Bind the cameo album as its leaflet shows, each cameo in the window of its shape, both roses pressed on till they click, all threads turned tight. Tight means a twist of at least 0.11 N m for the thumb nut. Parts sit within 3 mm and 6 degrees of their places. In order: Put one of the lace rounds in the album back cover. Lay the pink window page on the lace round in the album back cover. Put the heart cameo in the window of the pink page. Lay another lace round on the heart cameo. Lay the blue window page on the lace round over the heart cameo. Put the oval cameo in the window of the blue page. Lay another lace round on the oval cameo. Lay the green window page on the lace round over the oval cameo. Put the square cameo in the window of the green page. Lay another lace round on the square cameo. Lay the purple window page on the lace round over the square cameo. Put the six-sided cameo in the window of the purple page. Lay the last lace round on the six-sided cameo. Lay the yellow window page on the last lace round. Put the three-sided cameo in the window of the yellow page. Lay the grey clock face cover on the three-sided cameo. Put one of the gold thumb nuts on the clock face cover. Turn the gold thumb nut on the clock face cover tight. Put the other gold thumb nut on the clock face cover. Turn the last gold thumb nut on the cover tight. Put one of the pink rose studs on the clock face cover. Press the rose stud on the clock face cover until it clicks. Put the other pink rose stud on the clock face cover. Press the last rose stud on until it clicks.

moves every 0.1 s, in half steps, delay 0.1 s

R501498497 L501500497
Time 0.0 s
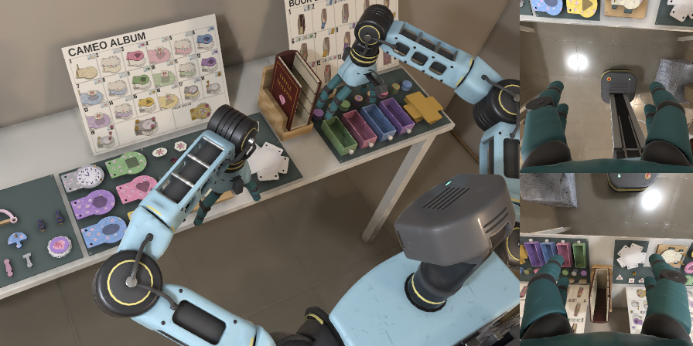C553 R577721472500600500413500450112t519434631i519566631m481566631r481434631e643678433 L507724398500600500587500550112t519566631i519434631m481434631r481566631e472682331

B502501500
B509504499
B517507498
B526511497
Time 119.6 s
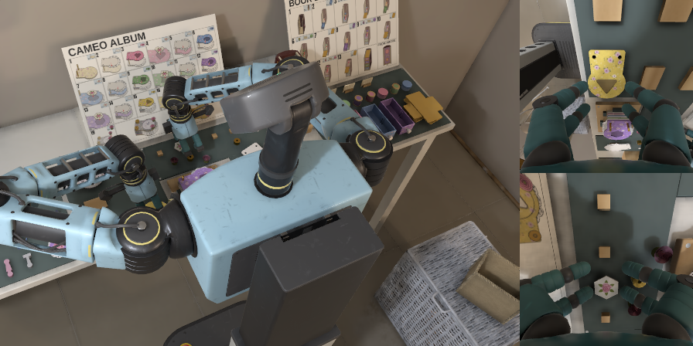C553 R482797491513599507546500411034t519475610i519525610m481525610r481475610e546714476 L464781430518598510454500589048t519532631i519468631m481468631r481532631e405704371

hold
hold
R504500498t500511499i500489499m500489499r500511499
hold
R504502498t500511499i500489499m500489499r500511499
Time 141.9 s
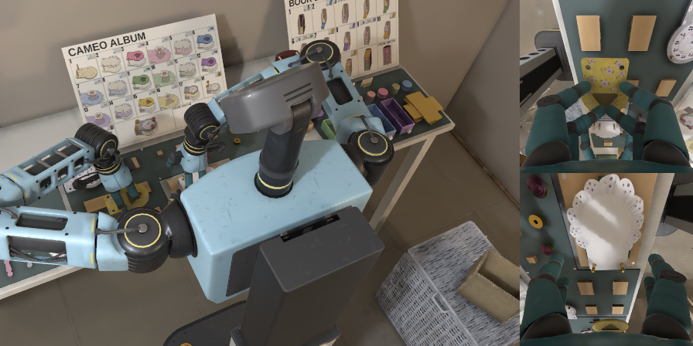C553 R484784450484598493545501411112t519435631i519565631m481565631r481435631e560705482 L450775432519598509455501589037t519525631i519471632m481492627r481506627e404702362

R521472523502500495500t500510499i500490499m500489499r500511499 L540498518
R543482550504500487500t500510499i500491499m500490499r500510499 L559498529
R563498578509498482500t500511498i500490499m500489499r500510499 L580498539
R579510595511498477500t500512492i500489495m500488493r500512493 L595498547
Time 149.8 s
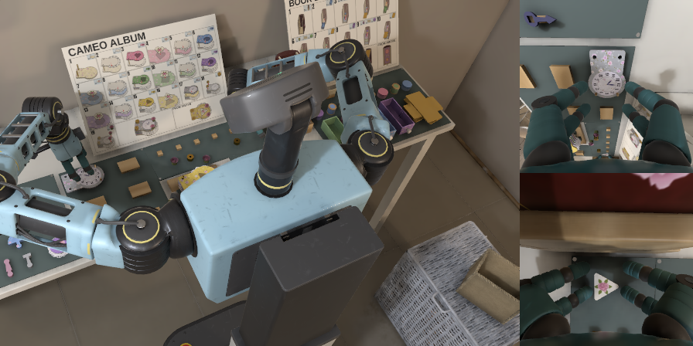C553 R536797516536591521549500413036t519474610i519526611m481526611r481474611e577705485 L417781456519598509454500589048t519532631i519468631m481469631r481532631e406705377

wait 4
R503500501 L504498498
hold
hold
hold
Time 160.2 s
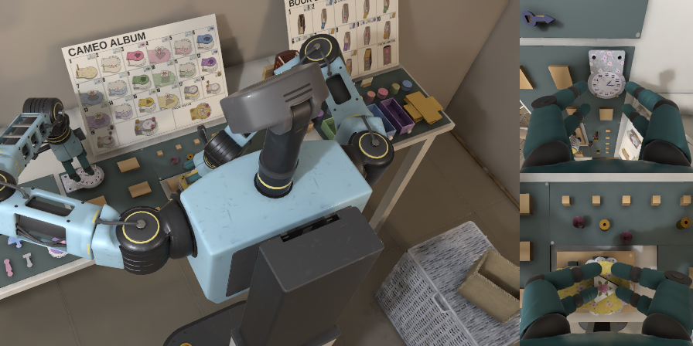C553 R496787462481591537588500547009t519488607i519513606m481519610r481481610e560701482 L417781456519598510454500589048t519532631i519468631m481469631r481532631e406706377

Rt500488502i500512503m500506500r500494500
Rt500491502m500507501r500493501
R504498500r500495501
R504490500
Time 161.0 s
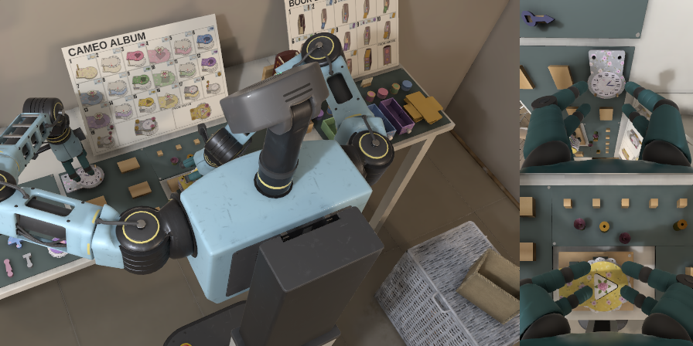C553 R496784462481591537588500547034t519475610i519525609m481526610r481474610e561700482 L417781456519598510454500589048t519532631i519468631m481469631r481532631e406706377

R502464499r500500499
R502478499
hold
hold
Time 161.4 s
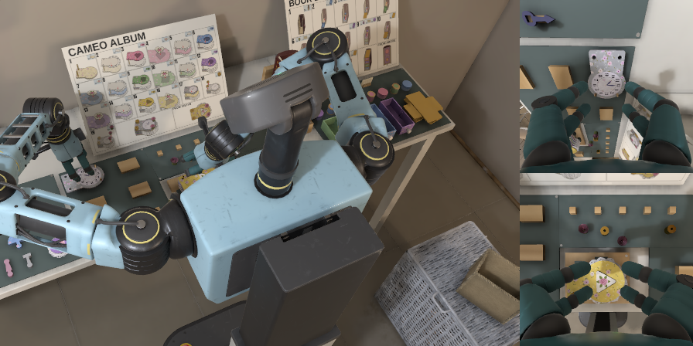C553 R496778462481591537588500547034t519475610i519525609m481526610r481475610e562696482 L417781456519598510454500589048t519532631i519468631m481469631r481532631e406706377

hold
Rr500500501
hold
Rt500488509i500513511m500513510r500487511
Rt500480519i500523522m500522521r500477521
Rt500466519i500535519m500534519r500465519
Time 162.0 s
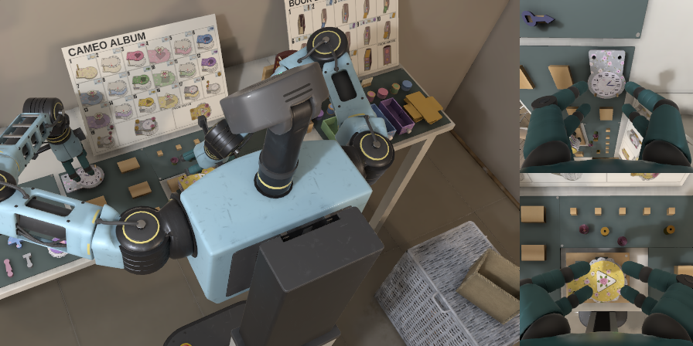C553 R496777462481591537588500547039t519472613i519527612m481528612r481472612e562696482 L417781456519598510454500589048t519532631i519468631m481469631r481532631e406706377

Rt500470511i500526512m500526512
Ri500520503m500519503r500481503
Rr500491500
hold
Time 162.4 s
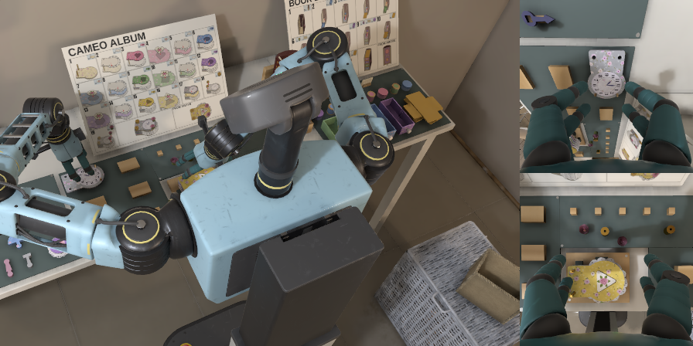C553 R496777462481591537588500547110t519435631i519561632m481561632r481438631e562696482 L417781456519598510454500589048t519532631i519468631m481469631r481532631e406706377

Rm500502500
hold
R505500502498494501500t500512500i500488500m500488500r500512500 L502504499
R511500508495484498500m500488500 L502514499
R518502518491466496500t500510499i500490499m500489499r500511499e547486505 L504530498
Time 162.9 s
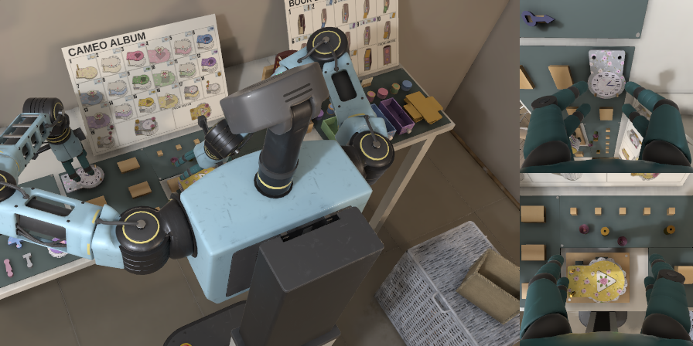C553 R496777462481591537588500547111t519437632i519564632m481564632r481437631e563696483 L417782456519598510454500589048t519532631i519468631m481469631r481532631e406706377

R525504528486450489500t500510499i500491499m500490499r500510499 L504544500
R532508538481432485500t500511498i500490499m500489499r500511498 L503548501
R537508547481420480500t500512492i500489496m500488493r500512492 L502542499
R538508550482410478500t500516485i500488489m500487487r500515486 L502528499
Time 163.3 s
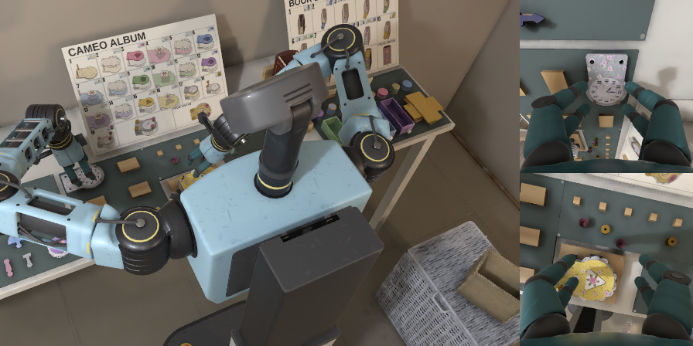C553 R499778465478594525574499568082t519452631i519550631m481549631r481451631e572694484 L417788456519598509454500589048t519532631i519468631m481469631r481532631e406708378

R538508555485406474500t500516484i500483483m500483483r500517484 L504516498
R535508556488404470500t500512487i500485484m500486485r500513486
R533508557491404469500t500509492i500488488m500490489r500510490
R530508556496402469500t500507496i500491492m500492494r500508494
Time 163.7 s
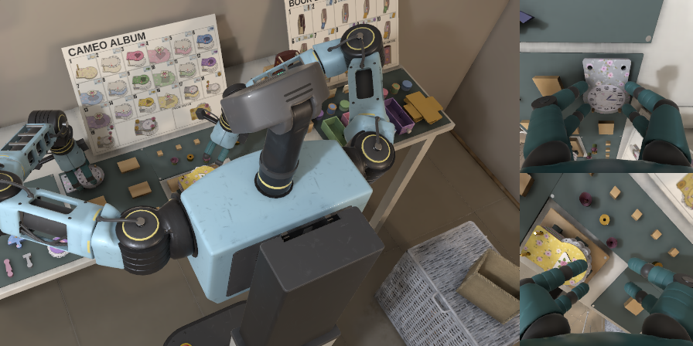C553 R505780474484599506530499595044t519472613i519532617m481530615r481470615e581693484 L417792456519598509454500589048t519532631i519468631m481469631r481532631e406710379

R529508557499402467500t500502498i500493496m500496497r500502497
R526510556506402468500t500503499i500498498m500497499r500503499e462500501
R525510555511404468500i500497499m500497499r500503499
R522508554516404470500t500502499i500497498m500497498r500503498
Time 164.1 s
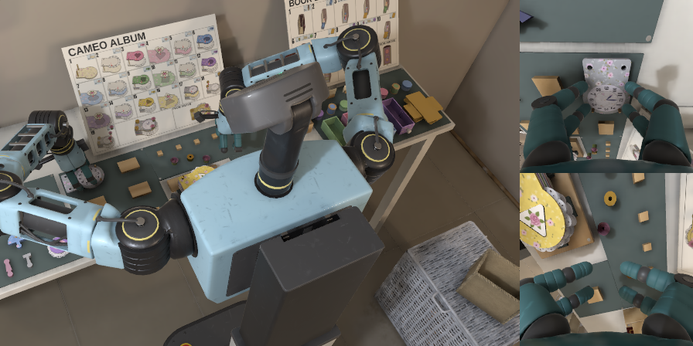C553 R510782484501600501475500597030t519477609i519523610m481524610r481476609e579694484 L417792456518598510454500589048t519532631i519468631m481469631r481532631e406709379

R521508552520404472500t500501500i500499500m500499500r500501500
R518508549522408476500i500499500m500499500r500501500
R515508544522416480500
R512506534520432486500
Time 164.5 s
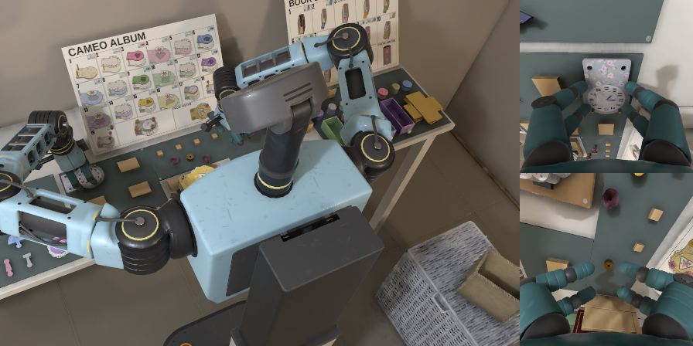C553 R514783493513598514428499570026t519479609i519522609m481522609r481478609e574693484 L417792456518598510454500589048t519532631i519468631m481469631r481532631e406709379

R510504524515448490500
R508502516513466494500
hold
hold
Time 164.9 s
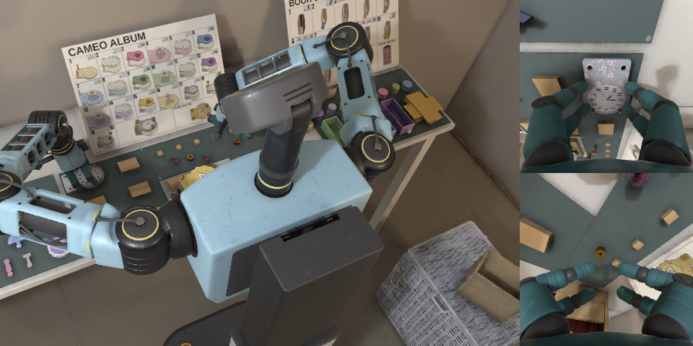C553 R515784498513595528409500542026t519479609i519521609m481521609r481479609e573692483 L417792456518598510454500589048t519532631i519468631m481469631r481532631e406709379

hold
hold
Lt500488500i500512500m500512500r500488500
hold
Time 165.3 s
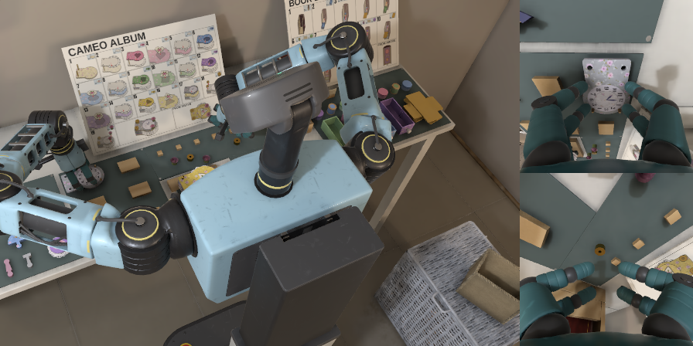C553 R515785499513594530408500539026t519479609i519521609m481521609r481479609e573692483 L417792456519598510454500589048t519532631i519468631m481469631r481532631e406709379

Lt500488500i500512500m500513500r500487500
Lt500499500i500501500m500506500r500494500
Lt500497499i500503499m500502499r500499499
Lt500492497i500511497m500507497r500493497
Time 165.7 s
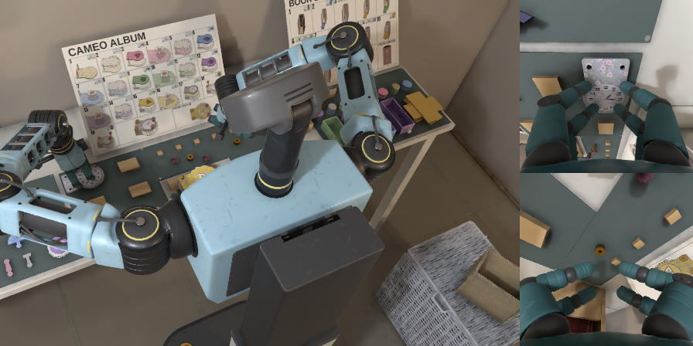C553 R515785499513595530408500539026t519479609i519521609m481521609r481479609e573692483 L417792456518598510454500589037t519526632i519472632m481482631r481519631e406709379

Lt500487496i500519494m500514494r500486494
Lt500483495i500524493m500517493r500482493
L501492497i500524492r500487495
L501474497m500506497r500494497
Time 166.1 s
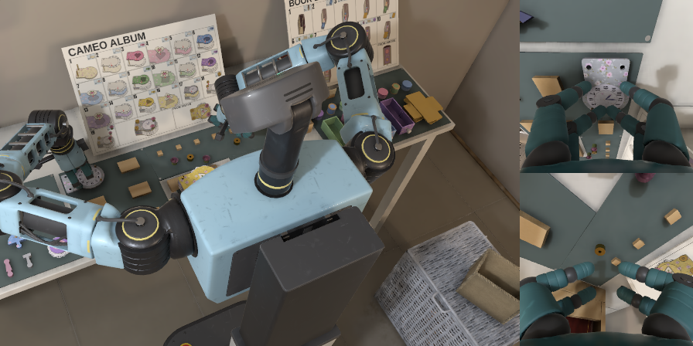C553 R515785499513595530408500539026t519479609i519521609m481521609r481479609e573692483 L417792456518598509454500589037t519526631i519472632m481494626r481506626e406709379

L502446499t500484495m500505498r500495498
L504418498
L521404498
L553402498
